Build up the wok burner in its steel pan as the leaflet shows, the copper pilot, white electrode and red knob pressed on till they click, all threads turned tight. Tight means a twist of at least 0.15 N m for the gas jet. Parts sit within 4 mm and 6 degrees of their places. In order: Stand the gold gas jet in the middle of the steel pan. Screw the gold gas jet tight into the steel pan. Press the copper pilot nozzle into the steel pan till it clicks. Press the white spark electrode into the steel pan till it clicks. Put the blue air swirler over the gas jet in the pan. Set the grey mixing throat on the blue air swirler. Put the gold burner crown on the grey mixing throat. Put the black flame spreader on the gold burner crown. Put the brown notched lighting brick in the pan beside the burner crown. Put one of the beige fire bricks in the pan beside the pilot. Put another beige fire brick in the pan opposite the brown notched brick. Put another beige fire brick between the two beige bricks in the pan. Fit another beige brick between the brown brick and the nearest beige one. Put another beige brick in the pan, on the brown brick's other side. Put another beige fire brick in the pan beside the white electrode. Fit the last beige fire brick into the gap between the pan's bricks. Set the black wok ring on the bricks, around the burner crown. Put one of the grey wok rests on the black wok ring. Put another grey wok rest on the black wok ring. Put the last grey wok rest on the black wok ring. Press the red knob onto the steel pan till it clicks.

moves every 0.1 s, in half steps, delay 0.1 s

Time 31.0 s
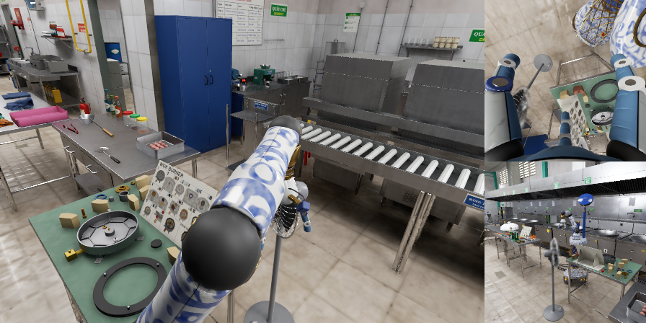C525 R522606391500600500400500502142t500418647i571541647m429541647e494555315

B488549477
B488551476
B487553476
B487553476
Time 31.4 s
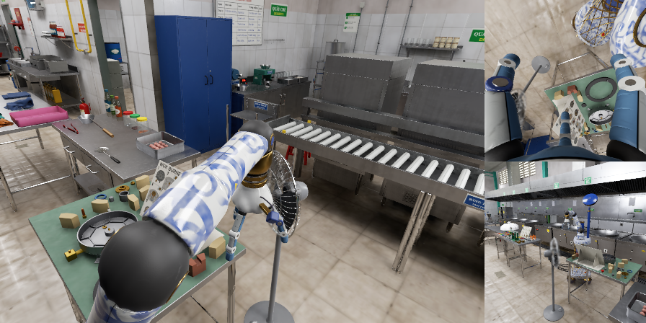C525 R506607382500600500400500509142t500418647i571541647m429541647e473555309

B487552476
B488552476
B487553476
B487552476
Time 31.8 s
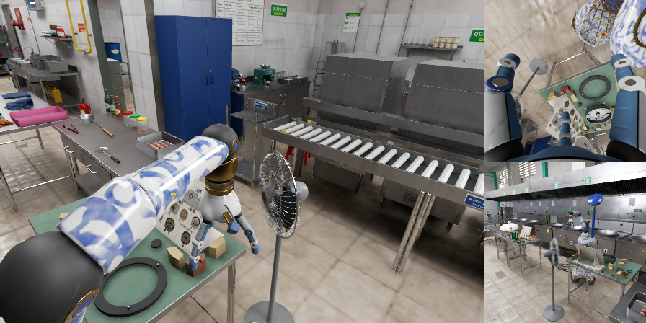C525 R489606374500600500401500516142t500418647i571541647m429541647e450555303

B488551476
B488550477
B488549478
B489546479
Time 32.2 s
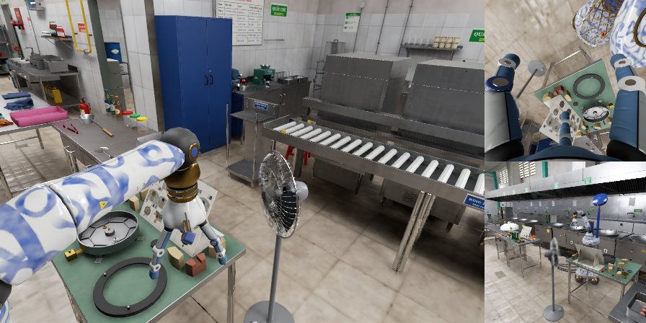C525 R471607368500600500403500523142t500418647i571541647m429541647e427555299

B489544479
B489543480
B490541481
B491539482
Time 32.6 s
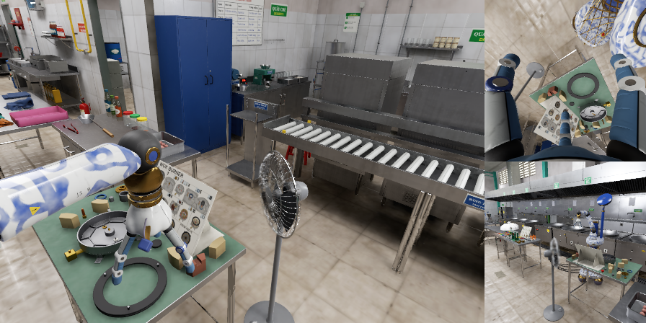C525 R455606363501600500404501529142t500418647i571541647m429541647e407555297

B491535484
B492532485
B493529487
B493526488
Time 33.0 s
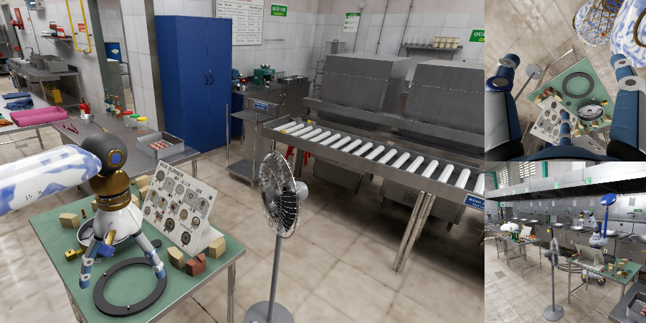C525 R441606359501600500406501533142t500418647i571541647m429541647e391555296

B494523489
B495519491
B496517493
B497512495
